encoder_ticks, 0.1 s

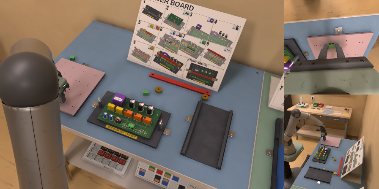R joints -19 19 23 112 -18 45 50, 427 280 23, 14 0 -99, -3 100 0, 28. Torso joints 410. Base. Camera -12 -209 760, 61 22 -76, 40 -91 6
1832,2266,2307,3322,1849,2566,2621,28,410,0,0,2048

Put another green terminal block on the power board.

1832,2260,2307,3317,1853,2576,2622,34,410,0,0,2048
